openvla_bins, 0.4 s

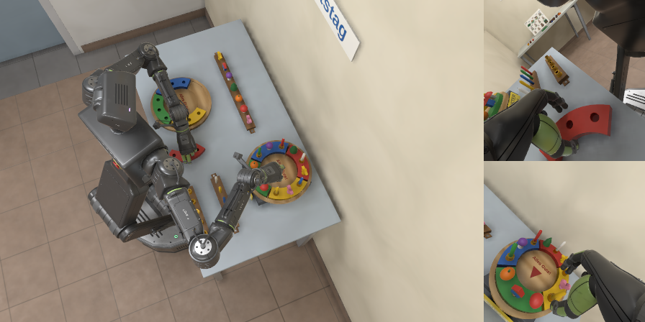R 109 59 1560, 4 33 94, 84 -53 15, 60, tips 15 9 125, 24 84 126, 6 84 125, -10 40 66, -21 39 60. L -258 -32 1802, 0 38 93, -27 -89 36, 62, tips 15 -9 124, 24 -85 125, 6 -86 125, -10 -40 67, -21 -39 60. Base. Camera 1712, 1 -36 -93

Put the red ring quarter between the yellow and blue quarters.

128 128 128 128 128 128 161 128 128 128 128 128 128 128 128 128 128 128 128 128 128 128 128 132 138 128 128 128 165 128 128 128 128 128 128 128 128 128 128 128 128 128 128 128 128 128 128
